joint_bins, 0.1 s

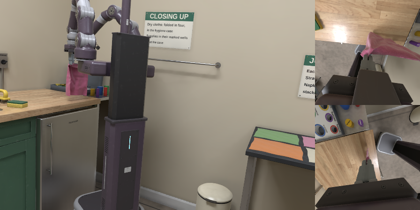R joints -27 32 9 91 0 48 -89, 451 12 1179, 0 0 -100, -90 -43 0, 2. L joints -4 10 13 125 0 33 27, 356 170 1185, 0 0 -100, 39 -92 0, 2. Torso joints 905. Base. Camera -1436 775 1270, 78 -60 -18, -60 -80 9

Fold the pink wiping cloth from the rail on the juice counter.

128 128 128 128 128 128 128 0 128 128 128 128 130 128 139 0 128 128 128 128
